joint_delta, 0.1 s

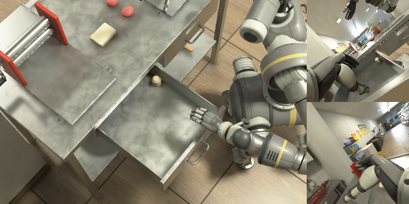R joints 85 39 -33 141 23 -89 126, 611 -90 487, 64 74 -21, 77 -63 12, 81, tips 13 -10 103, 18 89 104, 3 90 105, -11 90 102, -24 88 86. L joints -26 62 25 139 95 -19 -40, 466 219 159, 39 -40 -83, -60 57 -56, 62, tips 13 -2 105, 18 -77 105, 3 -77 105, -10 -77 102, -23 -75 92. Torso joints 163. Camera 655 848 1704, -1 -42 -91, -99 10 -4

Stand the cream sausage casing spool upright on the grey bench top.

R499500500500500500500500 L633537366461550573512499t500500500i500500501m500500500r500500500l499497500
